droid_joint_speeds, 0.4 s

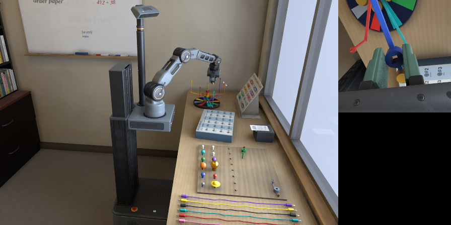R joints -44 41 68 14 61 -44, 460 442 256, -1 28 -96, 99 -13 -5, 25. Torso joints 573. Base. Camera 359 -1688 896, -11 91 -40, 99 12 1

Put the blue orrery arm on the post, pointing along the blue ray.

[-0.31, 0.56, -0.94, -0.06, 0.23, 0.03, 1.00, 0.000, 0.000, 0.000, 0.000]
